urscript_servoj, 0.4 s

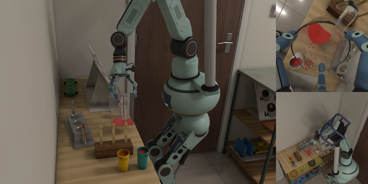R joints -22 15 120 42 32 -17, 373 268 167, 4 45 -89, 100 4 6, 111, tips 0 -66 146, 54 30 147, -55 30 147. Torso joints 269. Base. Camera 576 1390 697, -22 -89 -41, -97 23 3
servoj([-0.3904, 0.2660, 2.0921, 0.7388, 0.5501, -0.2888])
rq_move(56)
set_thumb([0.000, -0.066, 0.146])
set_index([0.054, 0.030, 0.147])
set_middle([-0.055, 0.030, 0.147])
set_torso([0.269])
set_base([0.000, 0.000, 0.0000])

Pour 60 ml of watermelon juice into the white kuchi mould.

servoj([-0.5457, 0.3274, 1.9186, 0.1544, 0.6589, 0.3423])
rq_move(83)
set_thumb([0.001, -0.033, 0.145])
set_index([0.019, 0.003, 0.140])
set_middle([-0.020, 0.007, 0.141])
set_base([0.000, 0.000, 0.0001])
